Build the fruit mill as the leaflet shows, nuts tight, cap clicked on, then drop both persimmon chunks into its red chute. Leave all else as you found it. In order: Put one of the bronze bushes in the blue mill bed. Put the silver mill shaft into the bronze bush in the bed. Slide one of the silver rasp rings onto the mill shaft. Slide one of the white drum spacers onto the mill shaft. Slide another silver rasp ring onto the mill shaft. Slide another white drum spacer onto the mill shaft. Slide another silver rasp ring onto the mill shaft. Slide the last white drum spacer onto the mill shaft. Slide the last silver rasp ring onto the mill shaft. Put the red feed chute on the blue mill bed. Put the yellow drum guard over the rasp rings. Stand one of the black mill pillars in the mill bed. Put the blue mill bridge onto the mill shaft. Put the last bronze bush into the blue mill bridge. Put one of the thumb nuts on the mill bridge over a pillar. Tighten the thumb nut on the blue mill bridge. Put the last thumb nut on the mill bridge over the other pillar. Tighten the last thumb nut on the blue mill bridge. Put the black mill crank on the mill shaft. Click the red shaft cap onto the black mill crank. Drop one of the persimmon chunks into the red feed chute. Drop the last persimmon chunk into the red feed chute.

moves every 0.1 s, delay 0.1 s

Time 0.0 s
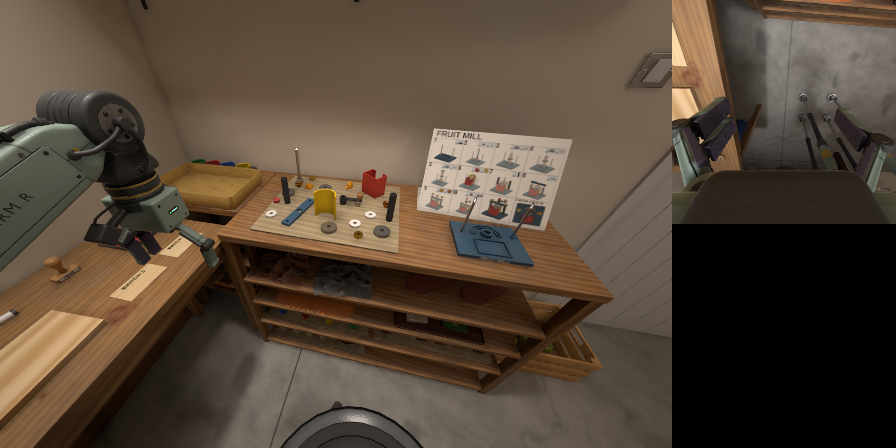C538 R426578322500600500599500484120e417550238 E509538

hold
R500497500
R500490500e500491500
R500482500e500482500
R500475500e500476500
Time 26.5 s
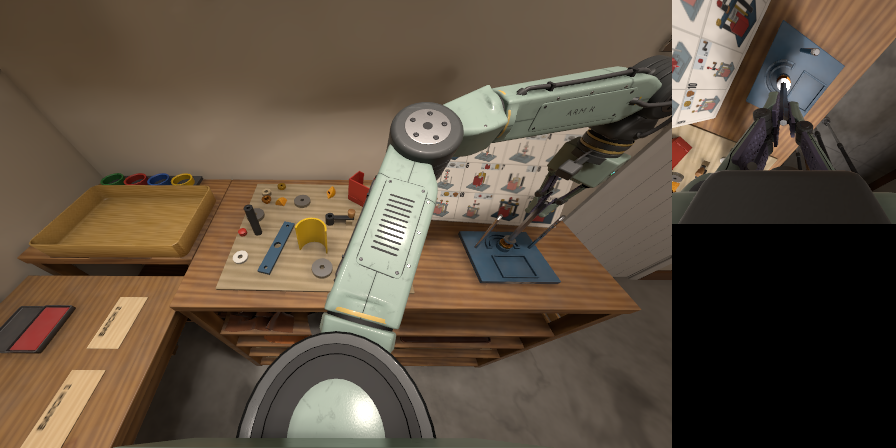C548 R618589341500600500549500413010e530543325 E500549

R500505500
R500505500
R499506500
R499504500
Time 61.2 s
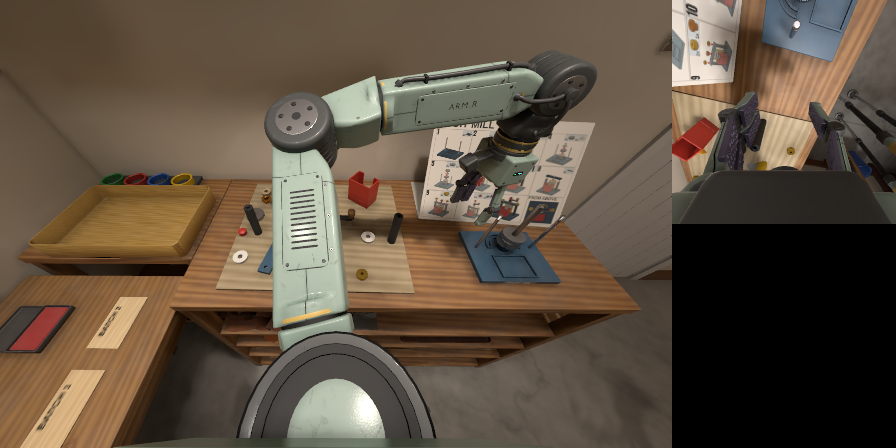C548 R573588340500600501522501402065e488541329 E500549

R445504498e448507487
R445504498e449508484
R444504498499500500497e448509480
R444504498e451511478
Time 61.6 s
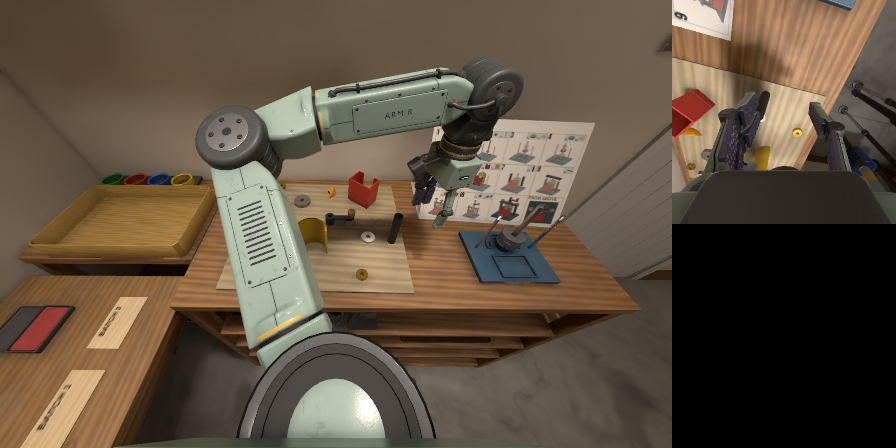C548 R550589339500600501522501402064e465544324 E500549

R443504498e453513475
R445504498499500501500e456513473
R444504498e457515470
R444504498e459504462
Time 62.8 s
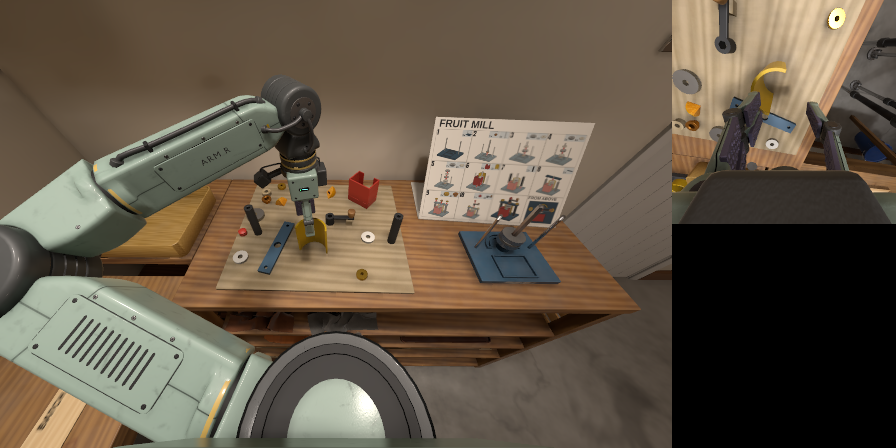C548 R480594337501600500522500402059e418551277 E500549

R445504498e492496461
R443505498500500501497e492504465
R446508498e493509471
R446512498e497499471
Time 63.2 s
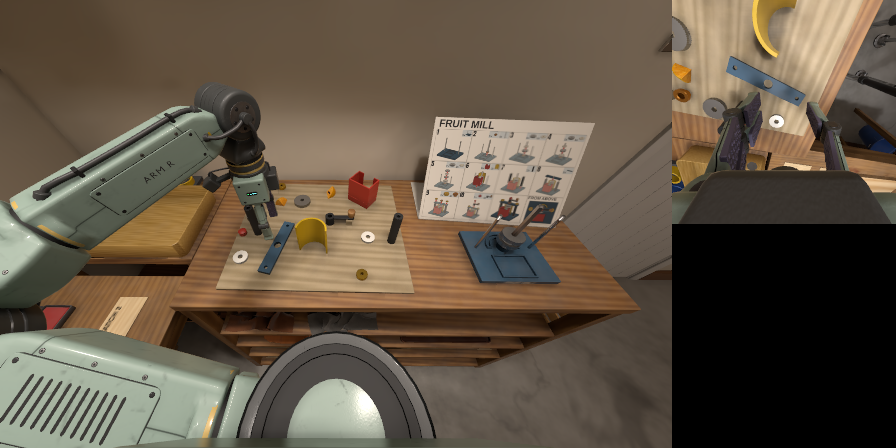C548 R457596336501600500522500402058e413553261 E500549

R449516498e498499474
R456526499e497509481
R465537499e495520487
R481543500e495523493
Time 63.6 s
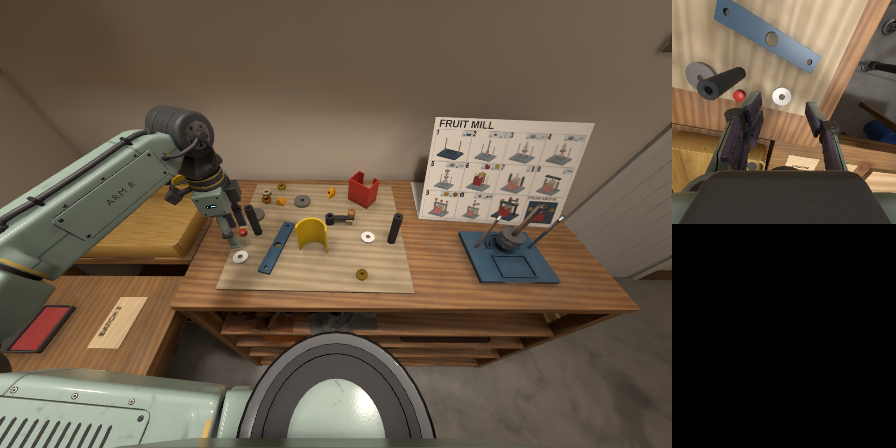C548 R437605335501600500522499402055e411555250 E500549

R493543500e496521497
R500534500
R501522500
R501510500
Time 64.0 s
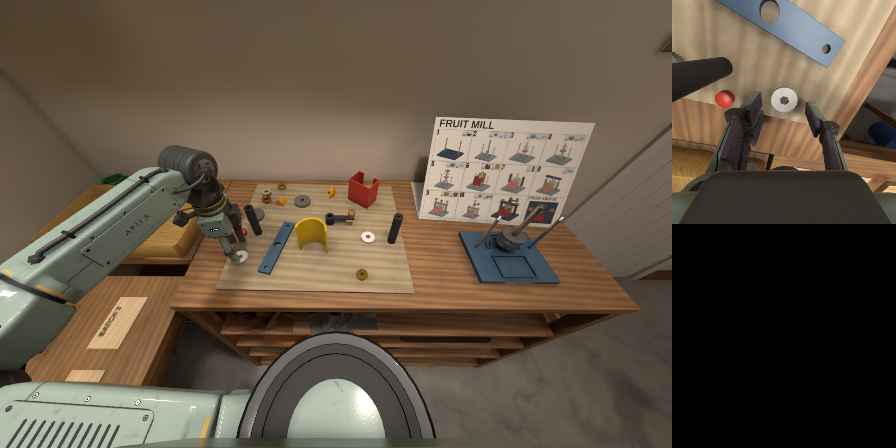C548 R434620335500600499522499402056e410564248 E500549

hold
hold
R500500500
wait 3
R500505500
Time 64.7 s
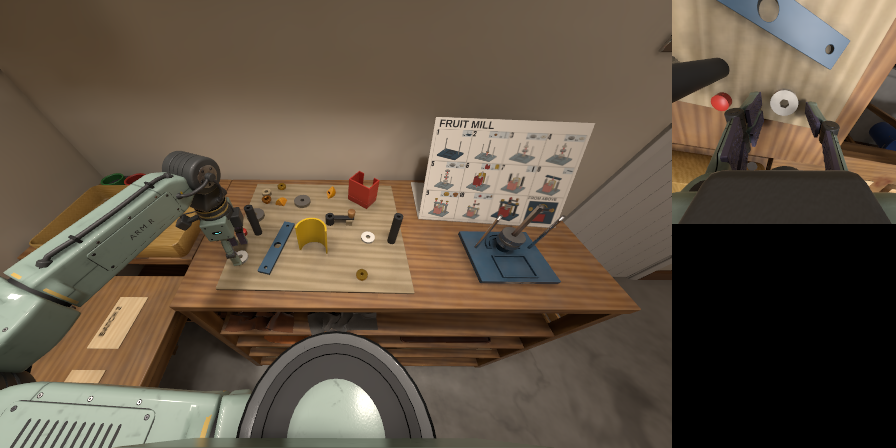C548 R434622335500600500522500402056e410565248 E500549

R500510500
R500511499
R499509499500500500474
R499506500
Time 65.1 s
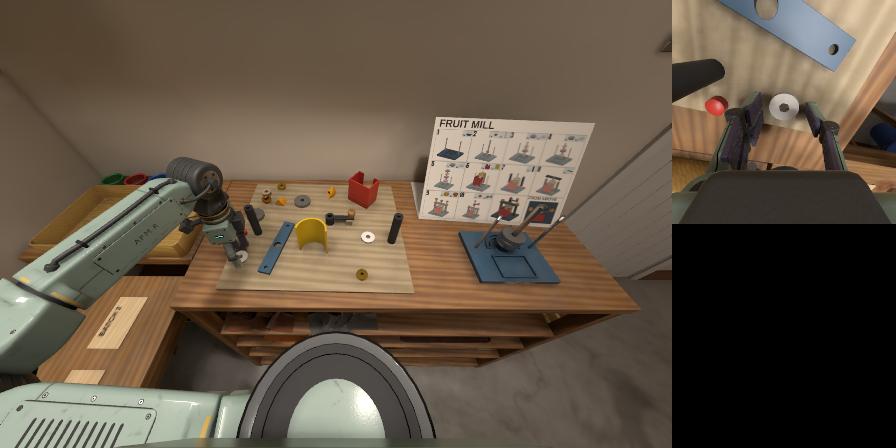C548 R434625335500600500522500402056e409567248 E500549

hold
hold
hold
hold
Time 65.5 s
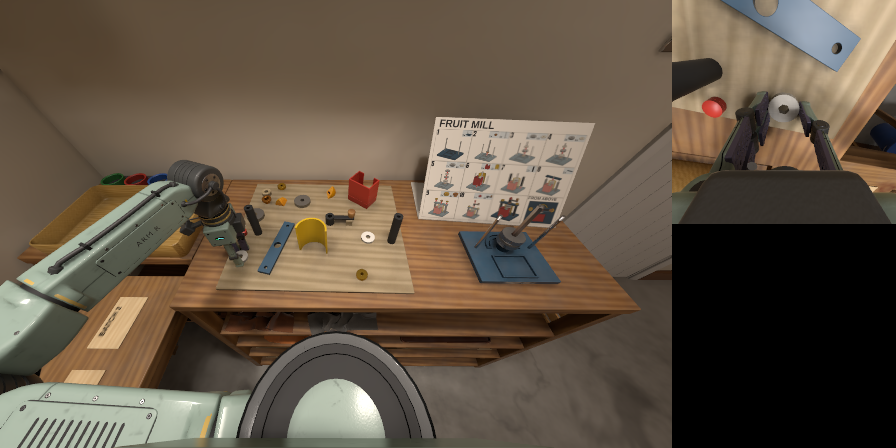C548 R433627335500600500522500402039e409568248 E500549

hold
hold
R501490500
R502479500e502486501
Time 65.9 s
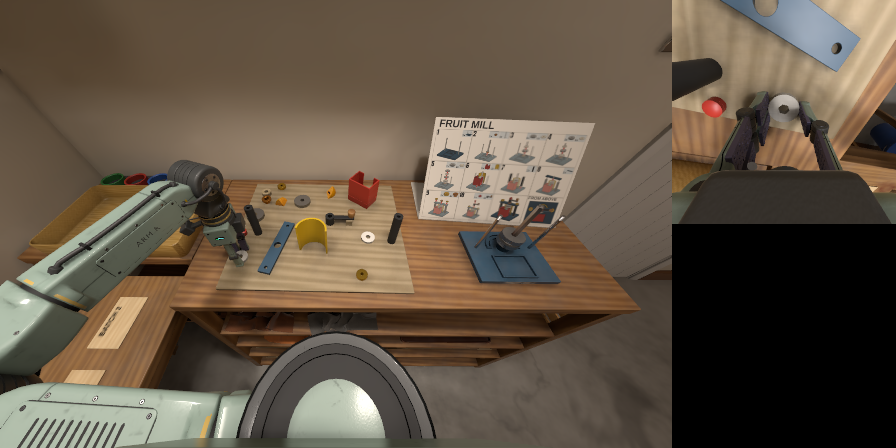C548 R434626335500600500522500402038e409568248 E500549

R509467500
R517459501
R529459501e504477511
R539463502e505477516
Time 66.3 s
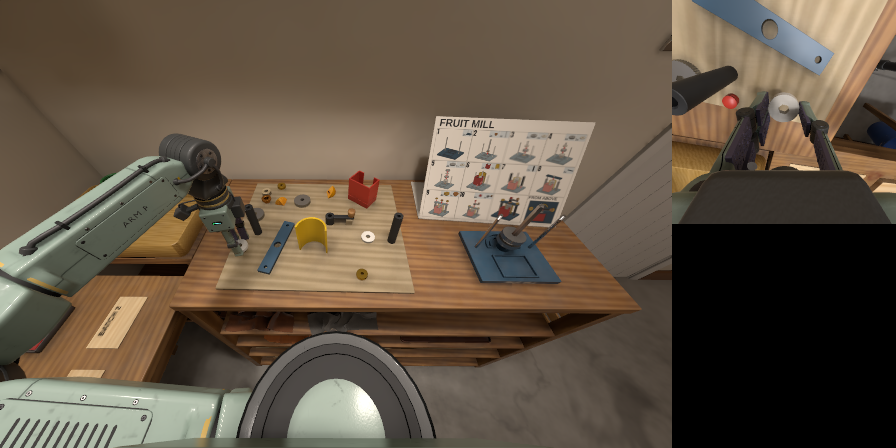C548 R438611335500600500522500402038e410561249 E500549

R547471502e506478520
R551477502500499500500e508480524
R552483502e508482525
R554487502500499499500e510483529
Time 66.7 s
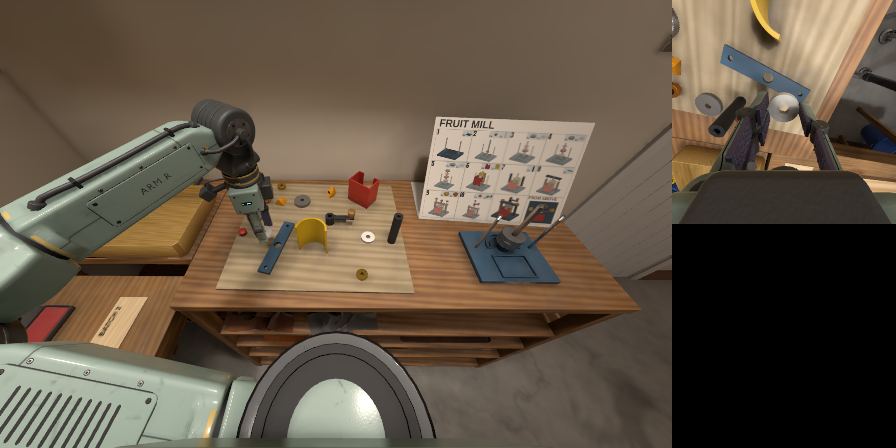C548 R458600336499600500523501403038e413551257 E500549

R554490502e512484532
R555492502499499499500e514484534
R556493502e517486538
R557492503e516498544
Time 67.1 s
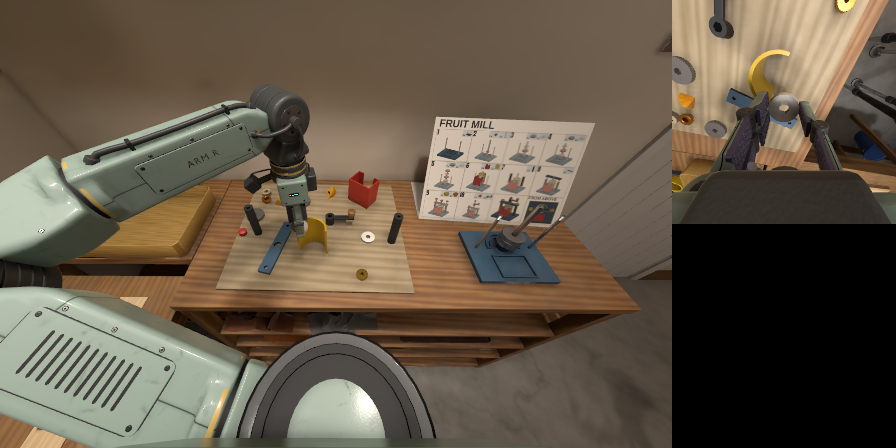C548 R481596336499600499524500403038e418544270 E500549

R555492503501499499500e519500545
R556492503e524495544
R556492502500499500500e527499546
R555493502e531500545
